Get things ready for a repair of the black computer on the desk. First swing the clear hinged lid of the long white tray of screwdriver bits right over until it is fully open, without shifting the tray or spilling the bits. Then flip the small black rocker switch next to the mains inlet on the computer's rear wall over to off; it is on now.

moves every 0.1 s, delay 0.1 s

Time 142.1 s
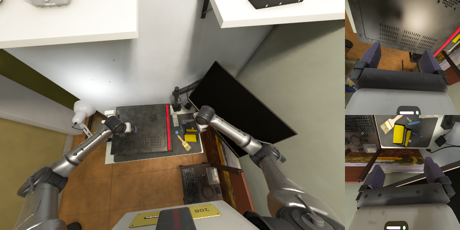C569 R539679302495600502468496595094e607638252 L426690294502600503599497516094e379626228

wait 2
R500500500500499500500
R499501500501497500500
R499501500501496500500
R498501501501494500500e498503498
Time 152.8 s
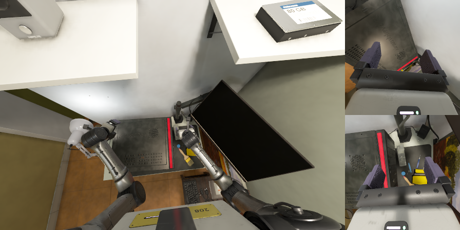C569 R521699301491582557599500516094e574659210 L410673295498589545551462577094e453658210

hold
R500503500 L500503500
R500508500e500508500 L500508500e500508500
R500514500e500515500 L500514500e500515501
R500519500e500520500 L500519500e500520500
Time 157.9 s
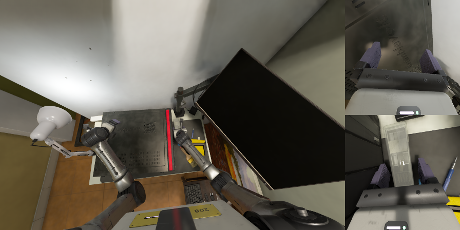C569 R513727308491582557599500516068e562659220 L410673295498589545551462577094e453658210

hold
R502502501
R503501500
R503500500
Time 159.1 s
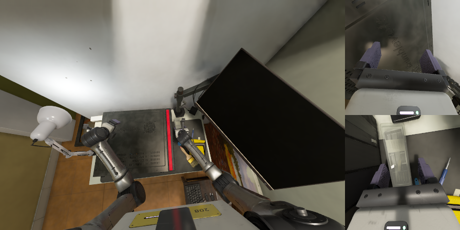C569 R516723308491582557599500516068e565659219 L410673295498589545551462577094e453658210

R509490502
R509491502
R510493502
R509495501
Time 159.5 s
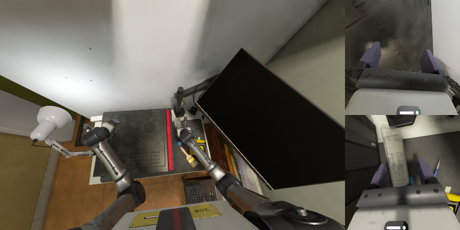C569 R519719309491582557599500516068e569659218 L410673295498589545551462577094e453658210

R505497501
hold
R500500500
R500500500500500500460
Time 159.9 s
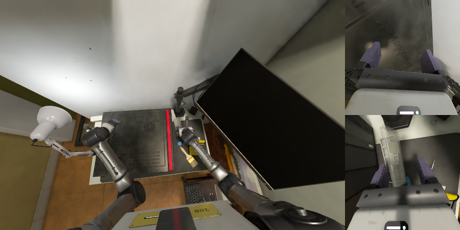C569 R522717309491582557599500516068e571659218 L410673295498589545551462577094e453658210

hold
hold
hold
hold
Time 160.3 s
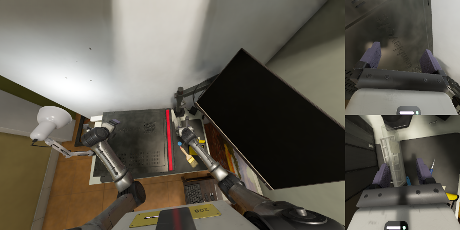C569 R522717309491582556599500516057e571659218 L410673295498589545551462577094e453658210

hold
hold
hold
R502501500
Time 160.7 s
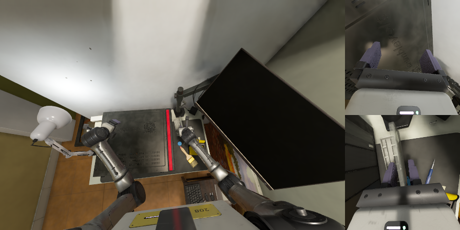C569 R522717309491582557599500516028e571659218 L410673295498589545551462577094e453658210

R505504501
R508507501
R510509502
R511509502
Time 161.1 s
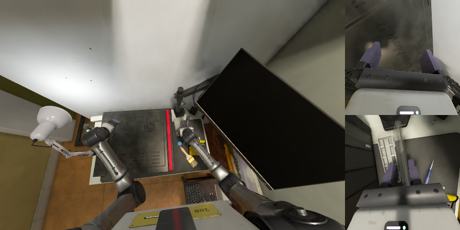C569 R524719309491582556599500516028e572659218 L410673295498589545551462577094e453658210

R511507502
R510505502
R508504502e503499499
R506506501e501500499
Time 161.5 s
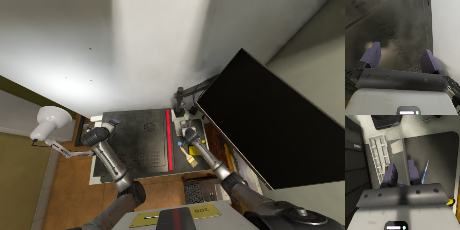C569 R528722310491582557599500516028e575658219 L410673295498589545551462577094e453658210

R504508500
R502509500
R500509500
R499508500
